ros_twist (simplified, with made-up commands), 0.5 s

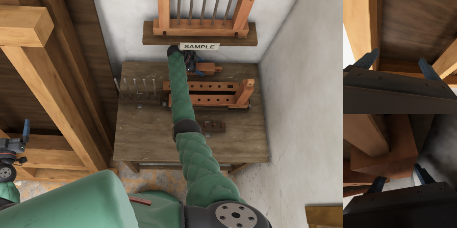R 896 -284 36, -1 -75 -66, 100 -1 0, 78. L 453 535 304, 99 11 -7, -11 99 0, 110. Base. Camera 141 -118 1271, 35 0 -94, 2 -100 0

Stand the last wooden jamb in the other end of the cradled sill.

right_twist: {linear: {x: -0.001, y: -0.003, z: -0.006}, angular: {x: 0.01, y: 0.00, z: 0.00}}
right_gripper: {position: 0.038}
left_twist: {linear: {x: 0.000, y: 0.000, z: 0.000}, angular: {x: 0.00, y: 0.00, z: 0.00}}
left_gripper: {position: 0.110}
cmd_vel: {linear: {x: 0.000, y: 0.000}, angular: {z: 0.000}}
